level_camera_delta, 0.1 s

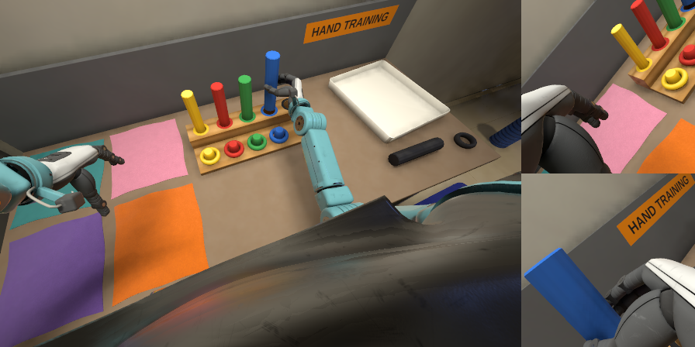R 38 431 582, -80 17 58, 59 0 81, 35, tips 15 21 124, 21 71 125, 4 72 125. L -315 378 185, 0 100 0, 12 0 -99, 96, tips 15 12 123, 21 -106 124, 4 -106 125. Base. Head -22 61. Camera 1410, 0 87 49, 100 0 0

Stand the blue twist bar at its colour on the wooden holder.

R499505500500500500485t505531490i499479494m500488496 L500500500i500500500
